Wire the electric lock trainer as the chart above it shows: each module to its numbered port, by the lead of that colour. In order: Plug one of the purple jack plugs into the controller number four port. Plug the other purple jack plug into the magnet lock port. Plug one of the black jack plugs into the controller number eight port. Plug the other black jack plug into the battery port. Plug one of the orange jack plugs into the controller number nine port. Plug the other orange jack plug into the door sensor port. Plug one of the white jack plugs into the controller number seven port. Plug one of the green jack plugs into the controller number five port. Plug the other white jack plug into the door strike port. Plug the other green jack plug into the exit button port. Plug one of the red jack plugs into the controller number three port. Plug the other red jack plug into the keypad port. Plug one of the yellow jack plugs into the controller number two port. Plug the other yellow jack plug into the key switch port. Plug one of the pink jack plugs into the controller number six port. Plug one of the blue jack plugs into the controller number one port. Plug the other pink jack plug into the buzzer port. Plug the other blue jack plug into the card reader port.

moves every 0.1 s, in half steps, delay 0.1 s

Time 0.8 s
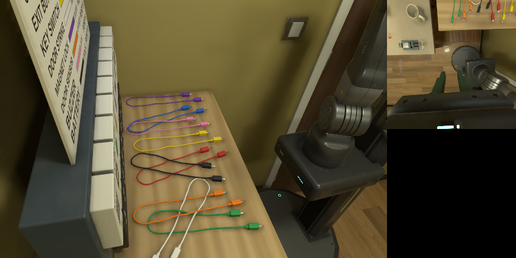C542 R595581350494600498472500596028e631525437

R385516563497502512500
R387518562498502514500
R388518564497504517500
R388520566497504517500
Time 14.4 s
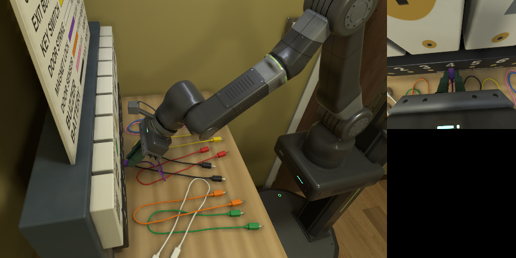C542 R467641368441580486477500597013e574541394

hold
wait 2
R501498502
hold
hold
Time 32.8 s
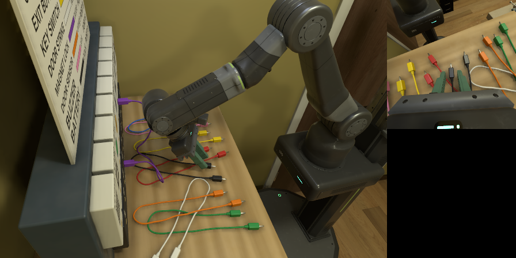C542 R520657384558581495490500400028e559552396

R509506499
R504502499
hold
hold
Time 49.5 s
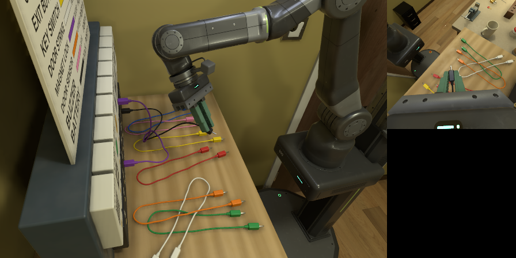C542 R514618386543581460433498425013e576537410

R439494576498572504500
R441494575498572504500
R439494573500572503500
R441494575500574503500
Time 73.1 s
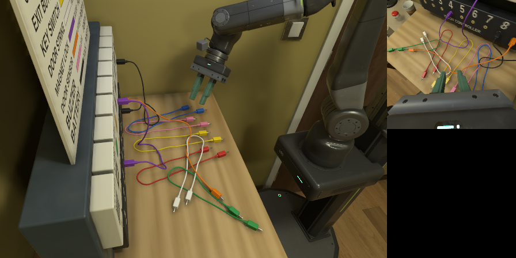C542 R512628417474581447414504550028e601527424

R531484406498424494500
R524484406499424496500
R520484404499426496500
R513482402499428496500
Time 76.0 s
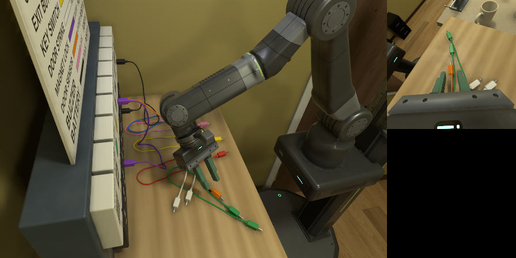C542 R524653361545580461431504428028e567545396

R521526488495500506500
R511518492
R506508495
hold
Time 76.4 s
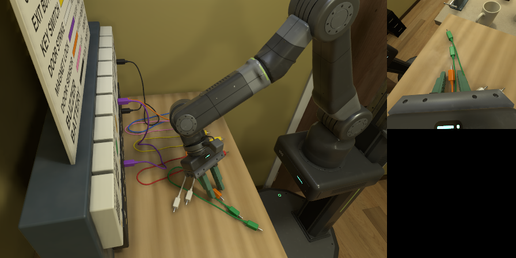C542 R526658359543581459431500428028e568545395

hold
hold
hold
R501500502500500500472
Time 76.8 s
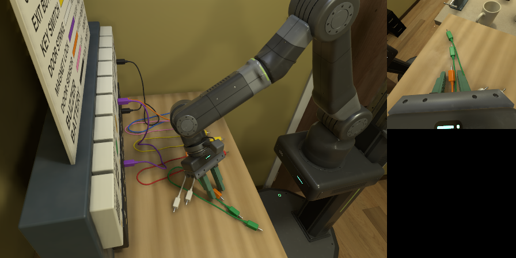C542 R527658359543581459431500428028e568545395

hold
hold
R503498500
hold
hold
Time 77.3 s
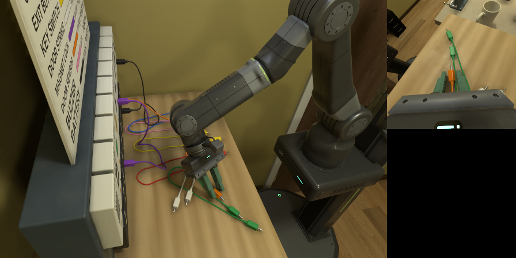C542 R527658359543581459431500428018e568545395

hold
hold
hold
hold
R501492502
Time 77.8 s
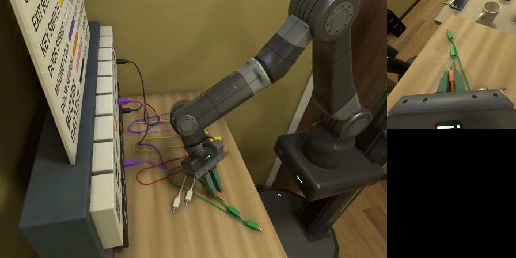C542 R527658359543580459431500428013e568545395

R501480502
R500456500
R500432500
R497404500
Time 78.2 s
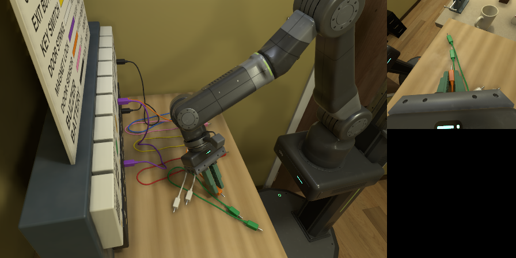C542 R526651359543581459431500428013e570543396

R491382501499502498500
R484376512499512498500
R474384526499524498500
R461412545500544500500
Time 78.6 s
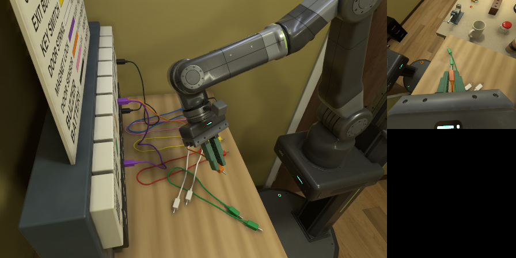C542 R522624361539580455424500435013e582535403

R451444562500562500500
R447468573497572500500
R446480576498574501500
R448486575500574500500
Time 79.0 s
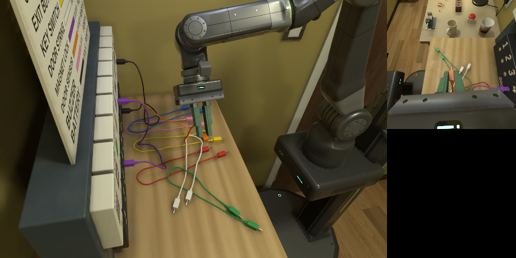C542 R513616374517580442404500473013e588532411

R449484573500574500500
R448484572500574500500
R450484571501574502500
R448486572501574502500
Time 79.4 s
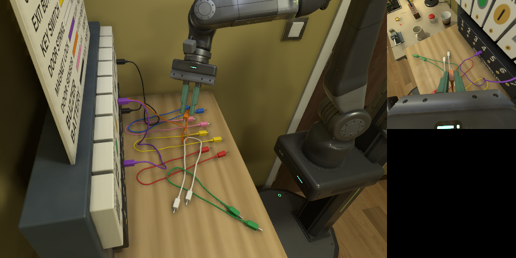C542 R501613389484580442404501528013e595529417

R449484573501574502500
R448484575500574500500
R445484574501574502500
R439484576501572502500
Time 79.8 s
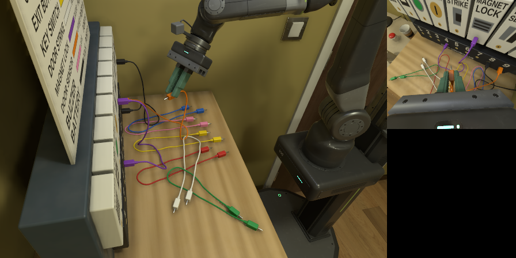C542 R489609406456579458433501574013e601527419

R434486572501568502500
R416492551503554500500
R402502524503538500500
R411520503501520502500
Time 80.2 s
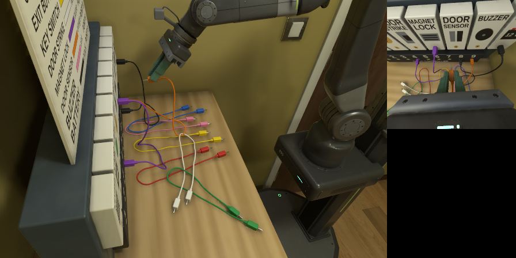C542 R470608419442580484474501597013e592530418

R433532489
R462528488
R483518493
R495506496500500500500
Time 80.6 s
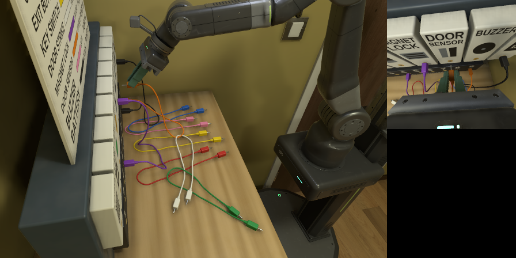C542 R460613418441579486477500597013e582534417

hold
hold
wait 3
R503498498
hold
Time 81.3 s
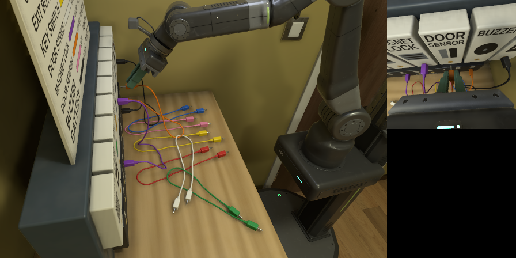C542 R460614417441579485477501597013e581534416

hold
hold
R502498499
R497498500
R493498497
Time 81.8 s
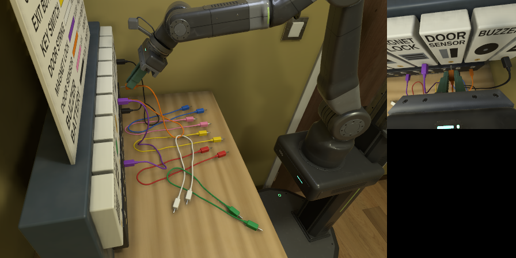C542 R460614417441579485477501597013e581534416

R492498499
R493498497
R493496497
R493498497
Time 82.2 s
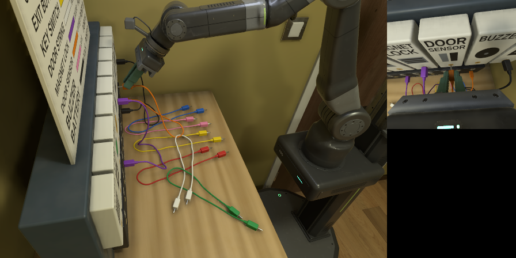C542 R457613417441579485477501597013e579535416

R493498497
R490500497
R490500497
R490500497
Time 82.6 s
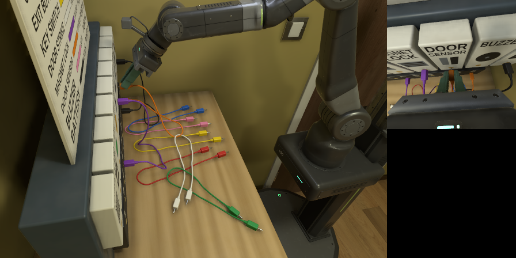C542 R456613416441580485477501597013e577536416

R488500497
R485500496
R484500494
R485500496
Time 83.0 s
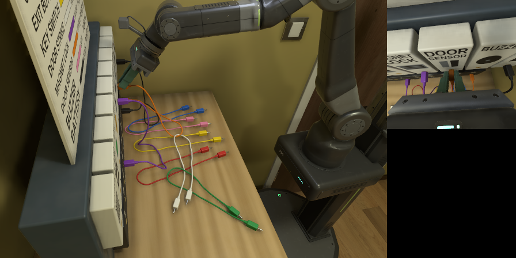C542 R454613416442580486477501597013e576537415

hold
R490500497
R494500499
R496500498
hold
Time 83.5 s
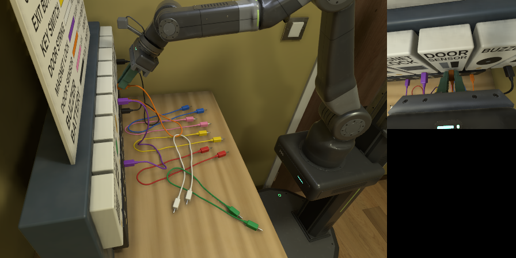C542 R454613416442580486477501597013e576537415

R496500498
hold
hold
R500500500500500500500
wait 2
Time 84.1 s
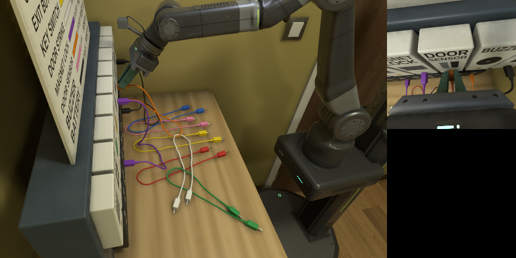C542 R454613416442580486477501597013e576537416

hold
R503498500
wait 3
R503498500500500500515
hold
hold
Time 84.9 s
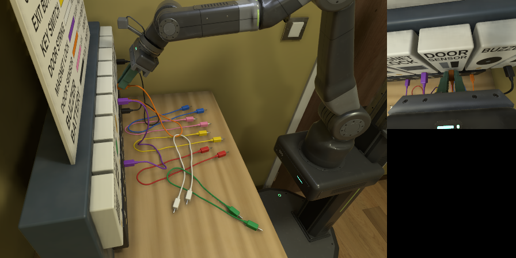C542 R454613416442580486477501597013e576537416

hold
R502498499
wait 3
R503496500501500502500
R506492498
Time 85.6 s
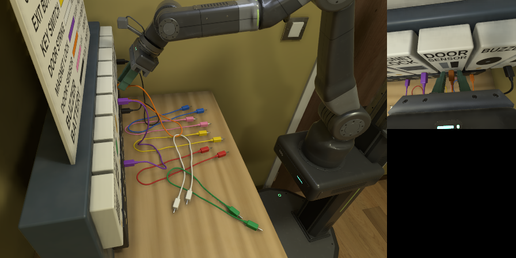C542 R454613416442580486477500597028e576537416

R524480492500498503500
R548472485500494503500
R580472467501486502500
R600480447503480500500
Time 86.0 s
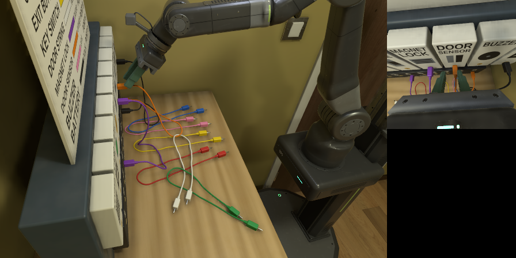C542 R464609412441579483472500596028e586532415

R607492433503476500500
R608502427503474500500
R605510424503470500500
R604516422503468500500
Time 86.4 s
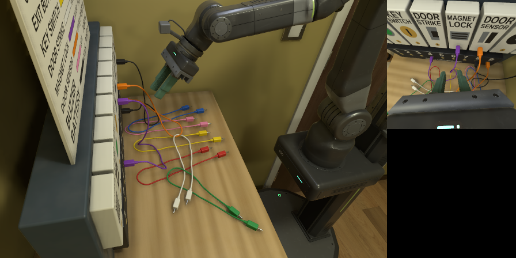C542 R486609397444579474454497589028e605526415

R600526423503464500500
R596534421503460500500
R589544421504454502500
R577554422504448502500
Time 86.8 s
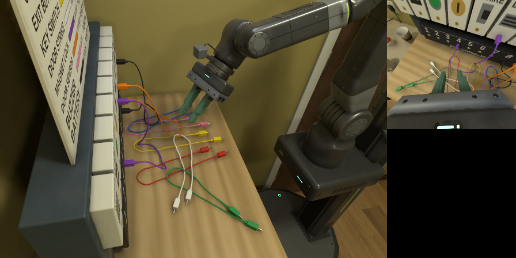C542 R507616381453579461431494572028e615524415

R560570430504446502500
R537582439502446503500
R507592455501448504500
R481598470501454504500
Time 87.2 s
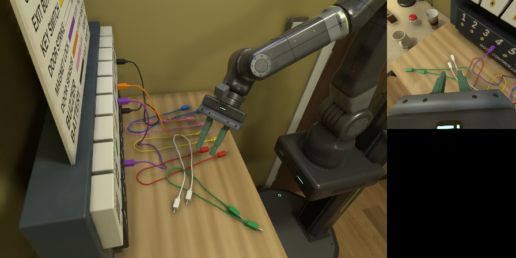C542 R515633368468579448409490540028e605526411

R471588477501466502500
R478568479501478502500
R488542484500488503500
R495522489
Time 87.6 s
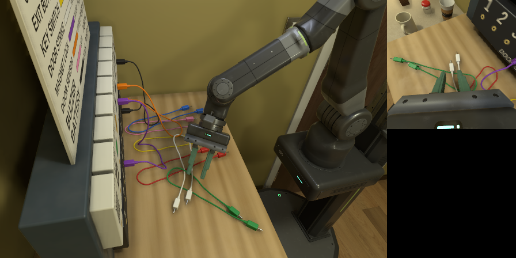C542 R510647363477579443403488523028e589532407

hold
R502500499
hold
hold
R500504497498498497500
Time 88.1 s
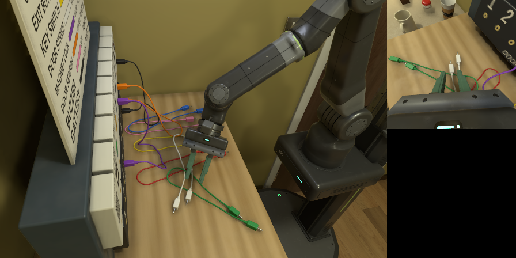C542 R510649362477579443403488522028e586533405

R497510492494498492500
R492522486493496487500
R489530478492496486500
R492532476492496489500
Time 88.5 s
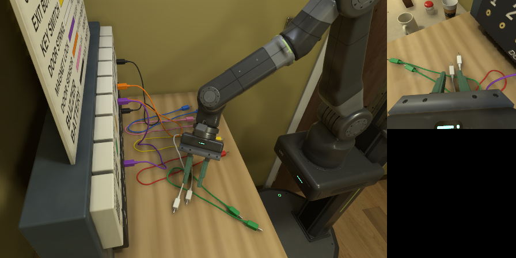C542 R508652360484578440402495520028e581535405

R496526481495498494500
R499516488
R500508493
hold
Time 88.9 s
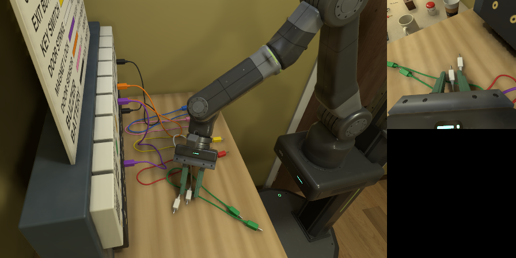C542 R507658356488577437402500519028e574540402

R502500499
hold
hold
hold
